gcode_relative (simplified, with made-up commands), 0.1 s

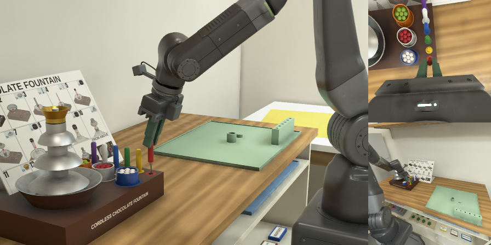R 508 148 983, 34 -3 -94, -3 -100 2, 12. Base. Camera -85 1093 1296, 46 -86 -23, -88 -47 0

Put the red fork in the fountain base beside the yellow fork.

G91 G1 X0.1 Y-0.2 Z-8.3 A0.0 B0.0 C0.0 S8.3
